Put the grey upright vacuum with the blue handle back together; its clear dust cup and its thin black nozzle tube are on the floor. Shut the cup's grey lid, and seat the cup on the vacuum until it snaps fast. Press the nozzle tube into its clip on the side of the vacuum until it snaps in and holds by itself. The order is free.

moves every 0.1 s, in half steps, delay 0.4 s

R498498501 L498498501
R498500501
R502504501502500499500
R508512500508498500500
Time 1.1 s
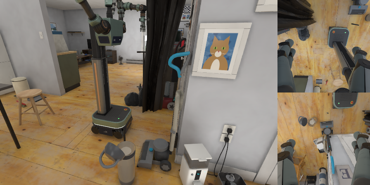C523 R463467522500600500527500596126t500425646i512574647m488574647e386424534 L510487698500600500473500404126t500575645i512426647m488426647e443419740

R514522502514498502500
R522532502518498501500
R526542503523498500500
R530550504529498499500
R532558504533498500500
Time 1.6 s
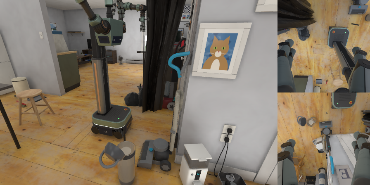C523 R464468522500600503526497596126t500425646i512574647m488574647e386425532 L510487698500600500473500404126t500575645i512426647m488426647e443419740

R533568509537500500500
R531572508539504500500
R528578510543506501500
R527584513545508502500
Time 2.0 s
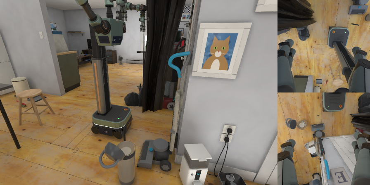C523 R470477523499598520525481595126t500425646i512574647m488574647e392430524 L510487698500600500473500404126t500575645i512426647m488426647e443419740

R523586514547512504500
R517592515548516505500
R513594514548520505500
R507592512546522506500
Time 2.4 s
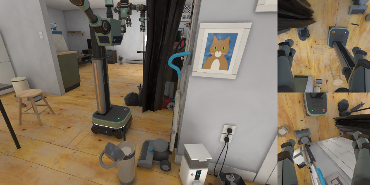C523 R477493526499587549527453584126t500425646i512574647m488574647e399444511 L510487698500600500473500404126t500575645i512426647m488426647e443419740

R499594512545526510500
R495594511543528509500e482596491
R490592508541532511500e480588499
R485594502538534512500e466586510
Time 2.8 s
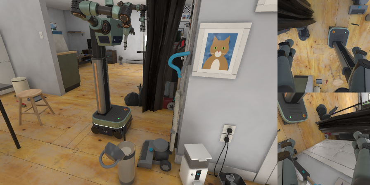C523 R482513529504563578537427557126t500425646i512574647m488574647e403465502 L510487698500600500473500404126t500575645i512426647m488426647e443419740

R482590499532536513500e468578512
R476588496527536513500
R472582495523534514500
R470576496521532514500
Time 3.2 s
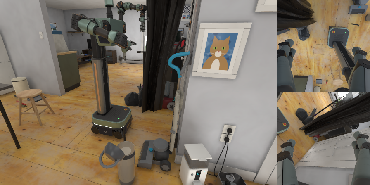C523 R482531531517538591550417525126t500425646i512574647m488574647e399486500 L510487698500600500473500404126t500575645i512426647m488426647e443419740

R470564496517528513500
R470556496511522511500
R476542498508516508500
R482528499506512508500
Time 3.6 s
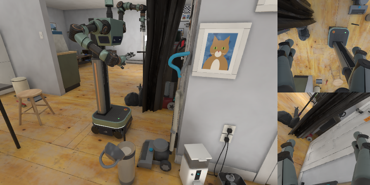C523 R477553530542516589561422485126t500425646i512574647m488574647e391501504 L510487698500600500473500404126t500575645i512426647m488426647e443419740

R489514501503508505500
hold
hold
hold
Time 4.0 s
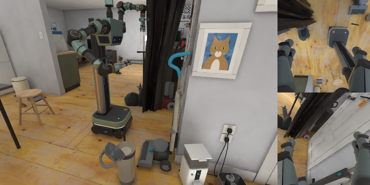C523 R472566529556510582563430466126t500425646i512574647m488574647e384509509 L510487698500600500473500404126t500575645i512426647m488426647e443419740

R498498501
hold
R498500501 L498500501
R499504502e499510502 L498506501e500506500
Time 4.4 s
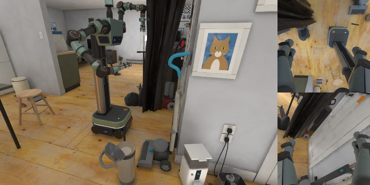C523 R470568529559511580563432463126t500425646i512574647m488574647e383509509 L510487698500600500473500404126t500575645i512426647m488426647e443419740

R499510502e500516500 L499512502e500514500
R500516500e501520498 L499518502e500522500
R500522500e501526498 L499524502e498526499
R499530502e501532498 L498530501e498534499
R499536502e500538500 L498536501e500538500
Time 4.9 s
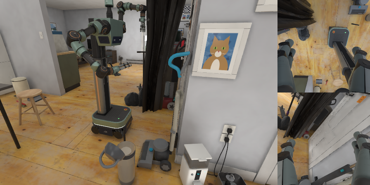C523 R470569529559511580563432463126t500425646i512574647m488574647e383510509 L510487698500600500473500404126t500575645i512426647m488426647e443419740

R498540501e499548504 L497542503e501542502
R498546501e496558509 L499546504e504544507
R499546502e497560510 L499546502e505544505
R499540502e499546504 L499542502e502540501
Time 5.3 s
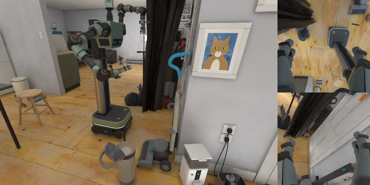C523 R470575529559511580563432463126t500425646i512574647m488574647e383516509 L510494698500600500473500404126t500575645i512426647m488426647e443425740

R499536502e501536498 L498536501e498538499
R500536500e501536498 L498536501e498540499
R498536499e501538498 L498538501e498540499
R498538501e500542500 L499540502e500540500
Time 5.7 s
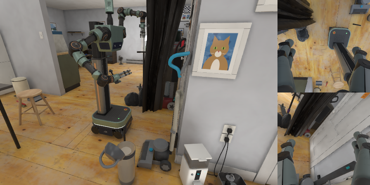C523 R470585529559510580563432463126t500425646i512574647m488574647e382527511 L510504698500600500473500404126t500575645i512426647m488426647e444434742

R499536502e500538500 L499538502e500540500
R499536502e500542500 L499538502e500540500
R499538502e500540500 L497536503e498540499
R499536502e501536498 L497536503e498540499
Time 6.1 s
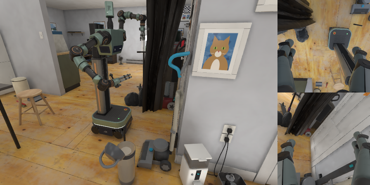C523 R470593529559510580563432463126t500425646i512574647m488574647e382536511 L510512698500600500473500404126t500575645i512426647m488426647e444443741

R498538501e500540500 L499538502e500540500
R498538501e499542502 L499540502e500540500
R499536502e500540500 L498538501e500538500
R499536502e500540500 L498538501e500540500
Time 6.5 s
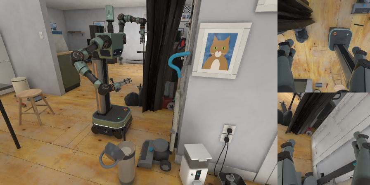C523 R470603529559510580563432463126t500425646i512574647m488574647e382545511 L510521698500600500473500404126t500575645i512426647m488426647e444452742

R499534502e501534496 L498534501e499538498
R500534500e501534496 L499534502e499538498
R498536499e501538498 L499536502e499538498
R498538501e500540500 L499540502e500540500
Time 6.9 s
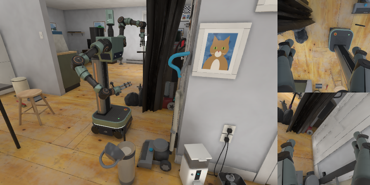C523 R470611529559510580563432463126t500425646i512574647m488574647e382553511 L510530698500600500473500404126t500575645i512426647m488426647e444460742

R499536502e500540500 L498538501e500540500
R499536502e500540500 L498538501e500540500
R498536501e500540500 L498538501e500538500
R498538501e499542502 L499538502e500540500
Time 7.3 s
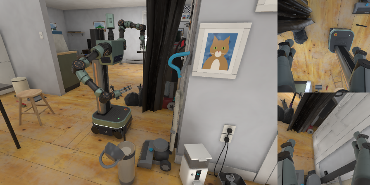C523 R470619529559510580563432463126t500425646i512574647m488574647e382561511 L510537698500600500473500404126t500575645i512426647m488426647e444469741

R500536500e500540500 L499536502e500538500
R500534500e501538498 L499536502e498538499
R499536502e501536498 L498536501e498538499
R499538502e500540500 L498538501e500540500
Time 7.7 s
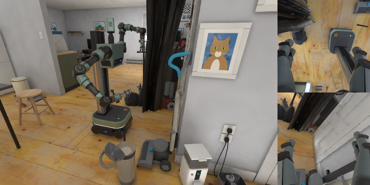C523 R470628529559510580563432463126t500425646i512574647m488574647e382570511 L510547698500600500473500404126t500575645i512426647m488426647e444477741

R499540502e499544502 L499540502e500542500
R499540502e500544500 L499540502e500542500
R498538499e500540500 L499540502e500542500
R498536499e500538500 L498538501e500540500
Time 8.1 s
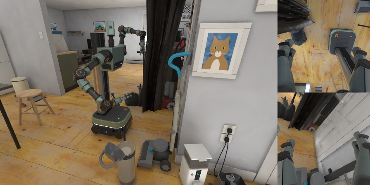C523 R470637529559511580563432463126t500425646i512574647m488574647e382578511 L510555698500600500473500404126t500575645i512426647m488426647e444485741

R499536502e500538500 L498536501e500538500
R499534502e501536498 L499536502e499538498
R499536502e501536498 L499536502e499540498
R500538500e500540500 L499540502e498540499
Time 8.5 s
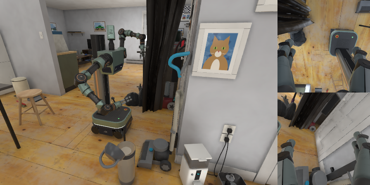C523 R470645529559510580563432463126t500425646i512574647m488574647e382588511 L510564698500600500473500404126t500575645i512426647m488426647e444495742

R498540499e500542500 L498540501e500542500
R498536501e500540500 L498538501e498540499
R499536502e500540500 L499538502e500538500
R499534502e501536498 L499534502e499536498
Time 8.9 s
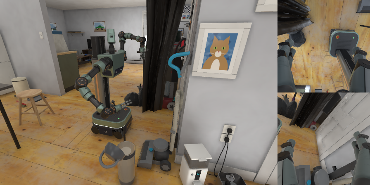C523 R470654529559511580563432463126t500425646i512574647m488574647e382596511 L510573698500600500473500404126t500575645i512426647m488426647e444503741

R500530500e504526493 L499530502e495536495
R500522500e505514489 L498524501e494532492
R499516502e504510493 L498516501e495522495
R498508501e501510498 L499510502e499512498
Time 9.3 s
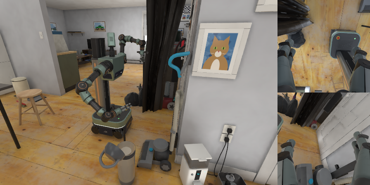C523 R470663529559510580563432463126t500425646i512574647m488574647e382605511 L510582698500600500473500404126t500575645i512426647m488426647e444512741

R498502501e502506501
hold
hold
R500504500 L498504499
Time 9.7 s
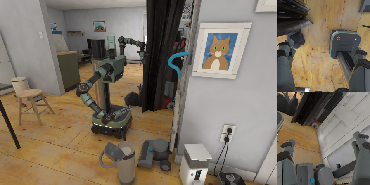C523 R470668529559510580563432463126t500425646i512574647m488574647e383609509 L510586698500600500473500404126t500575645i512426647m488426647e443518740

R500516500e499522502 L498518499e500518500
R500532500e500534500 L499534502e500536500
R499542502e500544500 L499542502e500544500
R499536502e501538498 L499536502e498540499
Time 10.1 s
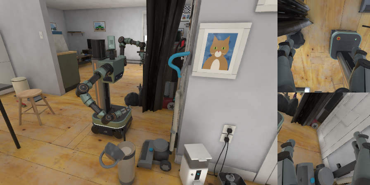C523 R470668529559511580563432463126t500425646i512574647m488574647e383609509 L510587698500600500473500404126t500575645i512426647m488426647e443519740

R498526499e503526497 L498526501e497532497
R498510499e503510497 L498512501
Re501502498
hold
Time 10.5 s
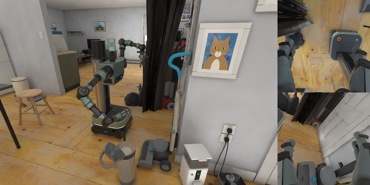C523 R470676529559510580563432463126t500425646i512574647m488574647e383616509 L510594698500600500473500404126t500575645i512426647m488426647e444525741

R499500502 L499500502
hold
R499502502502502501500t500502500i500499500m500499500
R498516499506512502500t500515505i500489504m500489504
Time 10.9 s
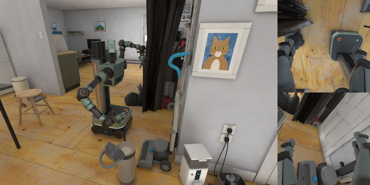C523 R470678529559510580563432463126t500425646i512574647m488574647e383619509 L510597698500600500473500404126t500575645i512426647m488426647e443529740

R496534499510526501500t500504500i500496500m500496500
R492552500515538504500t500502499i500497499m500497499
R487566501521548508500t500502497i500496498m500496498
R483574502524552510500t500507499
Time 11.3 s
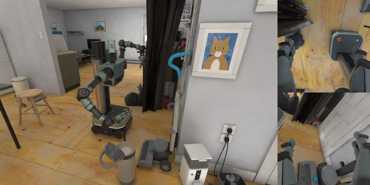C523 R470679529560510579563433461126t500426646i512573647m488573647e383620509 L510597698500600500473500404126t500575645i512426647m488426647e443529740

R476578504526552511500t500512502i500491502m500491502
R471582509526552513500t500500499i500498500m500498500
R467584514525550517500t500505499i500491499m500491499
R459586520526550519500t500505499i500492499m500492499
